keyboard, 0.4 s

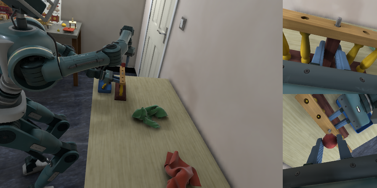R -30 489 1076, 0 100 1, -95 0 31, 31. L -25 615 1077, 98 19 9, 9 0 -100, 23. Base. Camera 696, 9 54 84, 98 -17 0

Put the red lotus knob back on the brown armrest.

R> f25 q1 x31 L> x22
